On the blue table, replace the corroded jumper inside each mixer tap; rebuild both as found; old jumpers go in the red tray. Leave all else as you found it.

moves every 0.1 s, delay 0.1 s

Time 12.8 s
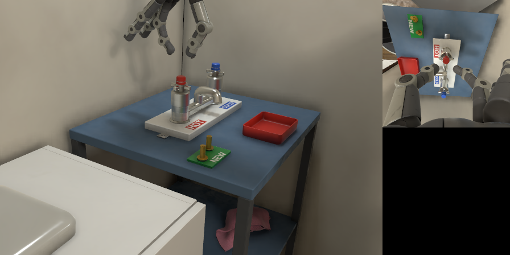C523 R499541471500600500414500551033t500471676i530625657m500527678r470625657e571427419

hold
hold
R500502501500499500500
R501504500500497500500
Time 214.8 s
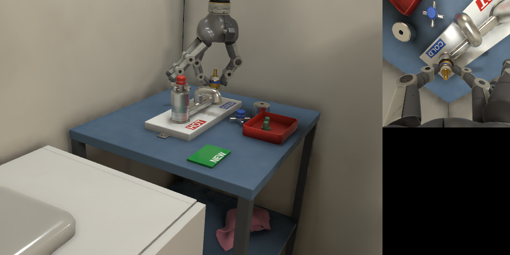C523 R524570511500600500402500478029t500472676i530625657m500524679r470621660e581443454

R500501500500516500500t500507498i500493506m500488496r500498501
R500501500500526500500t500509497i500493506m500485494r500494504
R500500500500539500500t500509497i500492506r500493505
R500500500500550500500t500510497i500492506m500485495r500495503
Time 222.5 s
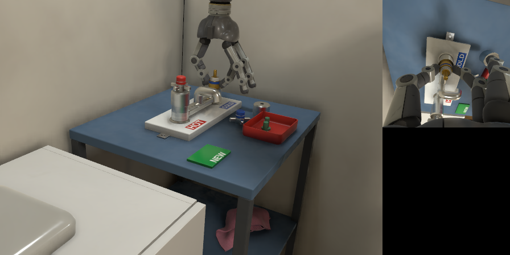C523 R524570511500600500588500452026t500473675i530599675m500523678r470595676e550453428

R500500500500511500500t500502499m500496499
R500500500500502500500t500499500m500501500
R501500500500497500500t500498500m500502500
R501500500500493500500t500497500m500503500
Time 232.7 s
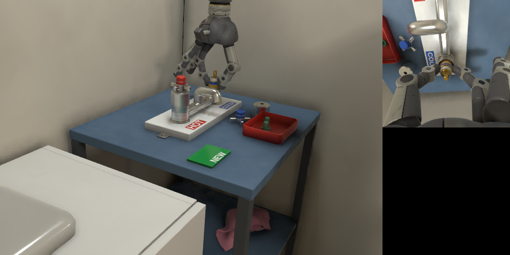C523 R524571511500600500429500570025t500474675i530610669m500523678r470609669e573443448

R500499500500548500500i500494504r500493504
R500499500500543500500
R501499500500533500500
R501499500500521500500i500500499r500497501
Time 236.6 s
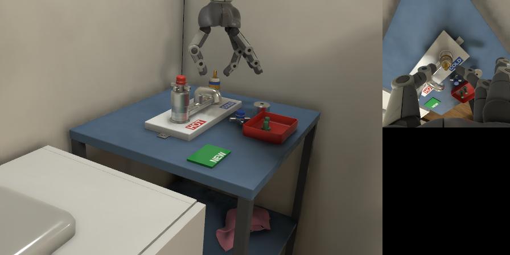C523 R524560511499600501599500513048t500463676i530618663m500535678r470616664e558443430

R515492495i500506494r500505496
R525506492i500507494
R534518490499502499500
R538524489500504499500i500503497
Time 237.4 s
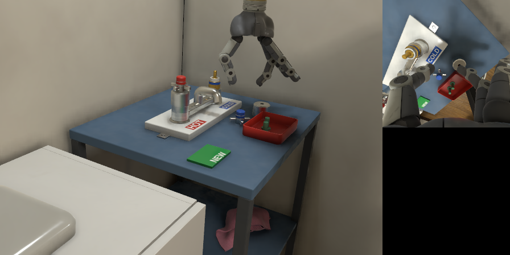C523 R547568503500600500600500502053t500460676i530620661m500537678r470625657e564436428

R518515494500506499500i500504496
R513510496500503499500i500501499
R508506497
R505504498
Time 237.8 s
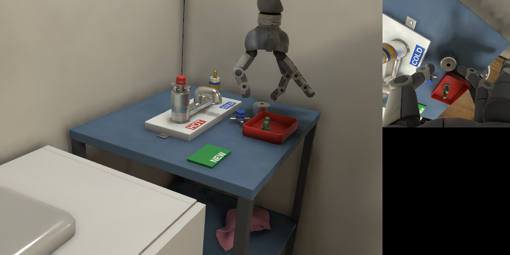C523 R555575500500600500600500493054t500460676i530624657m500537678r470625657e565436430

hold
hold
hold
hold
R500503500
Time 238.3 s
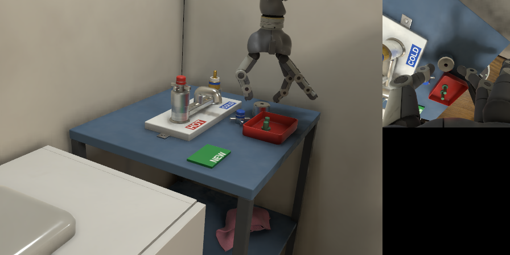C523 R557576499500600500600500493054t500460676i530624657m500537678r470625657e565436430

R499506501
R499512501
R500516500
R501515499
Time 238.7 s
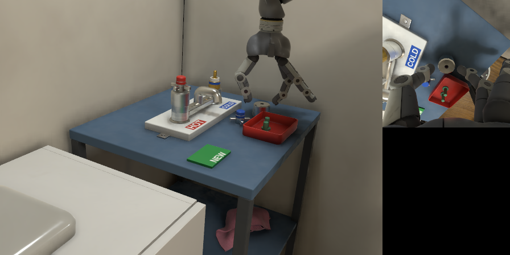C523 R557579500500600500600500493054t500460676i530624657m500537678r470625657e564438431

R500510500
R500507500
R500504500
hold
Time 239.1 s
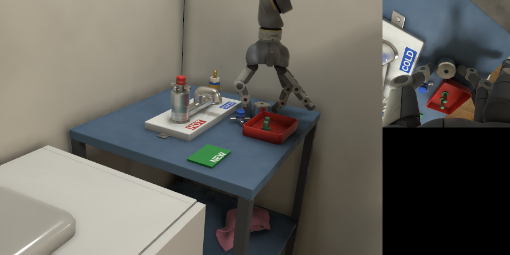C523 R557584499500600500600500493054t500460676i530624657m500537678r470625657e563441434

hold
hold
Rt500504500m500495500
R501501499t500505500
Rm500495500
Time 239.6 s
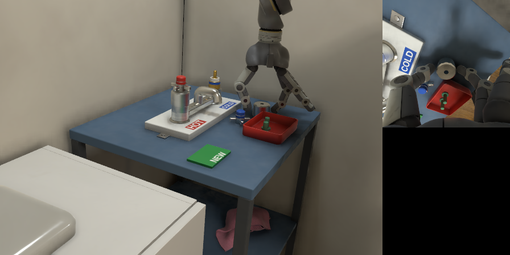C523 R557584499500600500600500493052t500461676i530624657m500536678r470625657e563441434

Rt500505500m500495500
Rt500505500m500495500
Rt500501500m500495500
R500498500t500503499i500499501m500495498
R500496500t500506498i500495504m500489497r500496503
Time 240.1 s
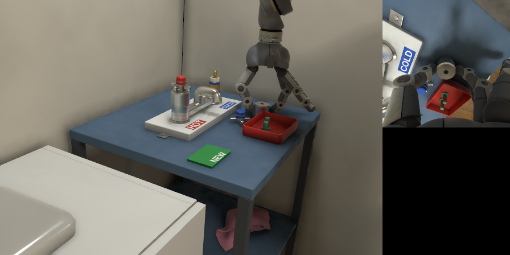C523 R557585499500600500600500493042t500466676i530624657m500531679r470625657e563441434

R499491501t500510497i500493506m500485495r500492507
R496484501500499501500i500493506r500492506
R489473503500494500500t500510498i500492506m500485496r500492506
R482466506500489500500i500492506r500492506
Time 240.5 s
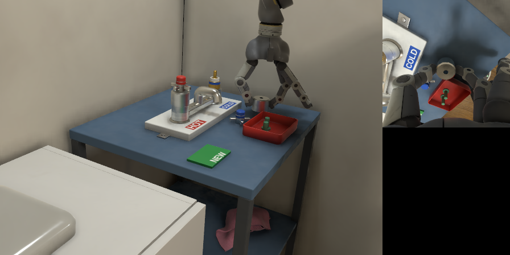C523 R556579500500600500600500494040t500466675i530618663m500529678r470617664e564439432

R473462509500486500500i500492506r500492505
R466462511499483500500i500492505r500492505
R461465513499482500500i500493504r500492505
R460469513500483500500i500497502r500492505
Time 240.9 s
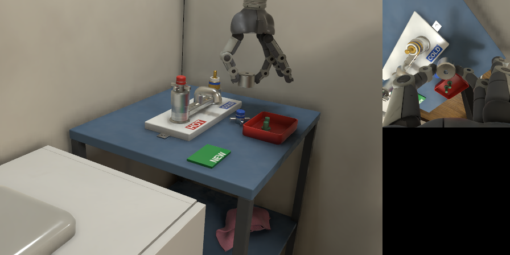C523 R543563504500600500598500517039t500467676i530607670m500529678r470607670e566435428

R463476512500486500500i500495503r500492505
R468483510500488500500
R475492508500492500500i500497501r500497501
R483499506i500498501
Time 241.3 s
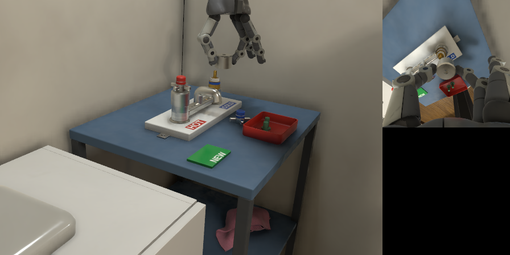C523 R528553510500600500593500537039t500467676i530602674m500529678r470599675e564437429

R491503503500499501500i500498501
R496504501i500496502r500497501
hold
R500501500
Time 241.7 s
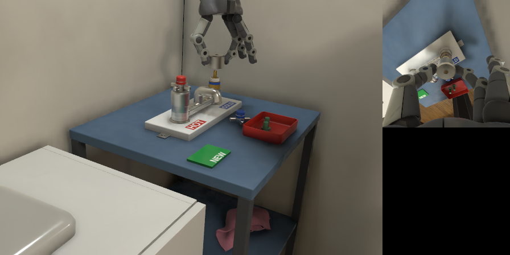C523 R524554511500600500592500539039t500467676i530600674m500529678r470597675e562440431

hold
hold
Ri500498500
hold
R500500500i500498501
hold
hold
R500500500
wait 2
R500502499
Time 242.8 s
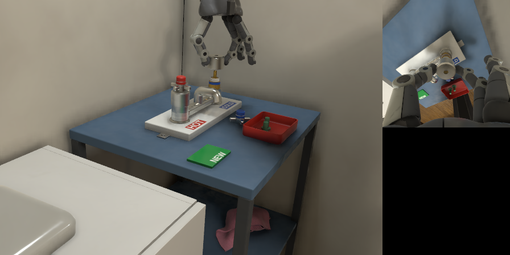C523 R524555511500600500592500539039t500467676i530595676m500529678r470595676e562440431

R501505499
R501513499
R500521500
R500524500
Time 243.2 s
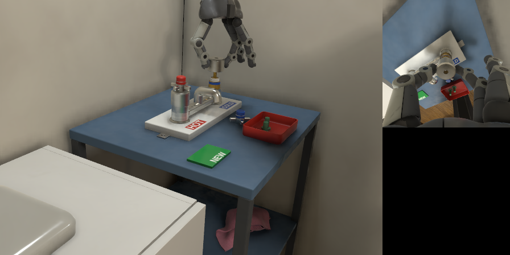C523 R525558511500600500592500539039t500467676i530595676m500529678r470595676e561441432

R500522500
R501516500
R501511500
R500506500
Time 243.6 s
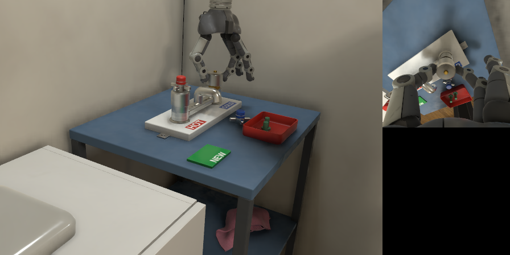C523 R524567511500600500592500539039t500467676i530595676m500529678r470595676e558446434

R500504500
hold
hold
Rt500507498m500489497
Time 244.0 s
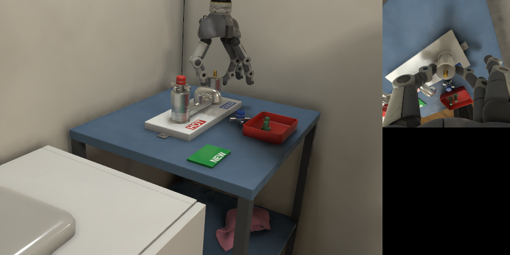C523 R524569511500600500592500539039t500467676i530595676m500529678r470595676e558447435

R500500500500499500500t500503499m500496499
R500499500t500499500m500501500
R500497500500500500500t500498500m500502500
R500492500500501500500t500497500m500503500
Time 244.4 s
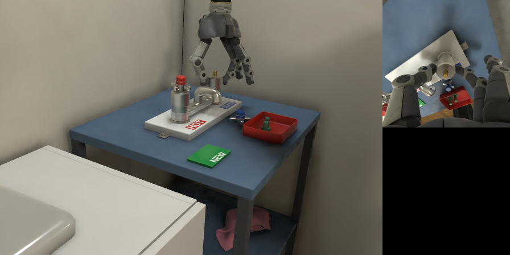C523 R524569511500600500592500540041t500466676i530595676m500530678r470595676e558446435

R500485500t500502500i500529481m500497500r500529481
R500476500t500506499i500526483m500491498r500526484
R501470499t500510498i500513492m500485496r500513492
R505471492500498500500t500510498i500494504m500485496r500492505
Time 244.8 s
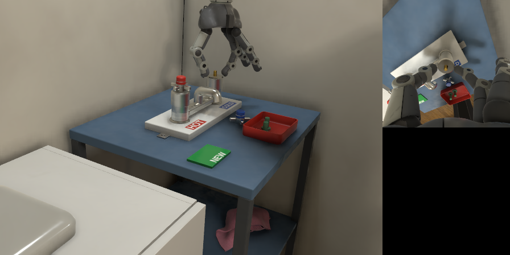C523 R524563511500600500592500539040t500466676i530615665m500529678r470615664e560443433

R511476483500495500500t500509498i500492506m500489497r500492506
R518481472500491500500t500498501i500509492m500505503r500510492
R523488463500487499500t500497502i500513490m500510504r500513490
R524503461500484499500r500511491
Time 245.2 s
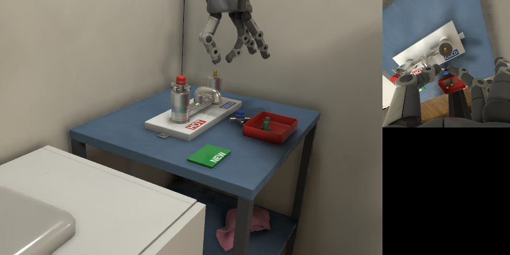C523 R530551501499600501588500548021t500474674i530617663m500519676r470617663e566433426

R522518464499484499500t500499501r500505496
R517532473499485499500
R512540482500485500500
R507539489500487500500
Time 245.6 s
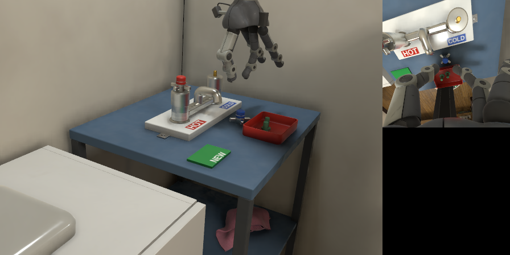C523 R538561487500600501573500568030t500472676i530625657m500525678r470625656e572426420

R504533494499490500500
R502525497500494500500
R501517499500497500500
R500510500
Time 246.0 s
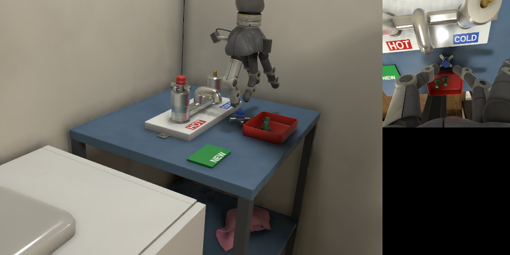C523 R540574485500600500564500577030t500472676i530625657m500526678r470625657e569431425

R500506500
hold
hold
hold
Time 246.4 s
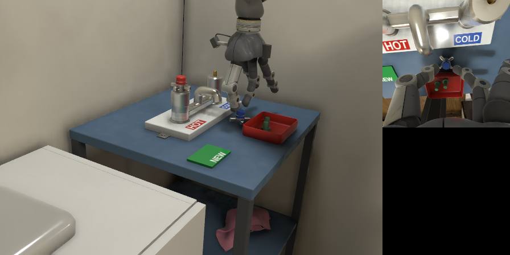C523 R540577485500600500563500577030t500472676i530625657m500526678r470625657e568432427

R501503500
R501507500
R501511500
R500512500
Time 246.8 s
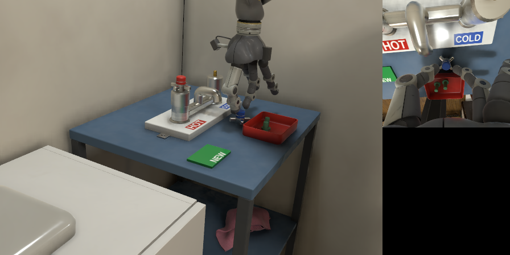C523 R540579484500600500563500577030t500472676i530625657m500526678r470625657e567433427

R501509500
R501505500
R500502500
hold
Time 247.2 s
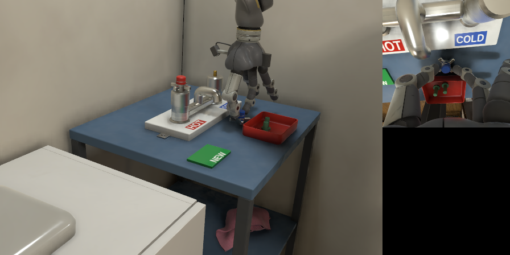C523 R540582484500600500563500577030t500472676i530625657m500526678r470625657e566435429

hold
hold
R500500500500501500500t500505500m500495500
R500500500500502500500
Rm500495500
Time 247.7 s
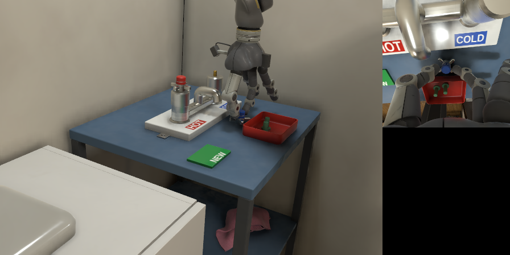C523 R540582484500600500564500577029t500473676i530625657m500525678r470625657e566435429

Rt500505500m500495500
Rt500504500m500495500
Rt500501500m500498499
R500499500t500503498i500498501m500493497r500498501
R500497500t500507497i500495505m500487495r500494505
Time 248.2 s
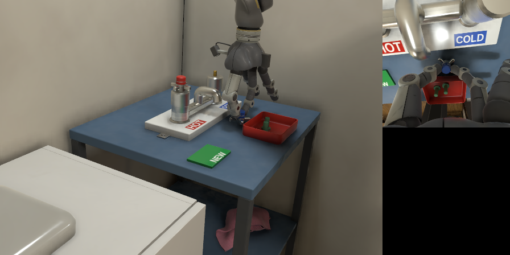C523 R540582484500600500565500576020t500477676i530625657m500520679r470625657e566435429

R500491500t500509496i500493506m500485494r500493506
R500484501500498500500t500509497i500492506r500492506
R499478502500493500500i500492506r500492506
R497475504500488500500i500492506r500492506
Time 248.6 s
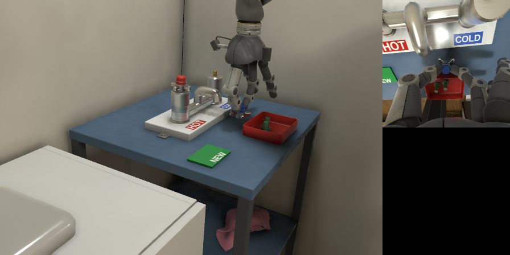C523 R540577485500600500563500578018t500478675i530616664m500519678r470616664e567433427

R496474506500484500500i500492505r500492505
R495474508500482500500i500492505r500492505
R493475511500482500500i500492505r500492505
R492476513500482499500i500492505r500492505
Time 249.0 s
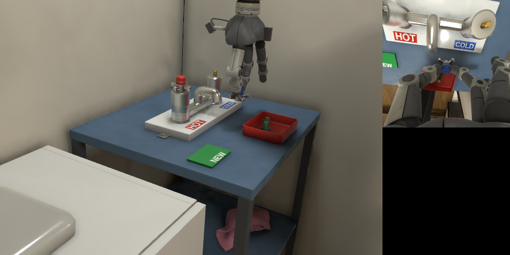C523 R538566488499600500542500591018t500478675i530607670m500519678r470607670e573428425

R490479515500482499500i500492504r500492504
R489481517500482500500
R488483518500482500500
R488484519500482500500i500497501r500496501
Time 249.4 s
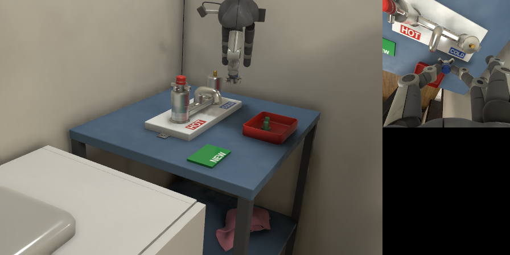C523 R534557495500600501515500599018t500478675i530598675m500519678r470598675e575427427

R487487521500482500500
R486490521500483500500
R487494520500485500500
R488496518500488500500
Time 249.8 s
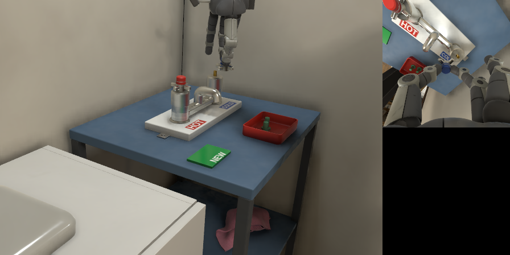C523 R529552503500600500491500600018t500478675i530596676m500519678r470594676e575430432

R491499516500492500500
R492502513500495501500
R494503508
R497503504
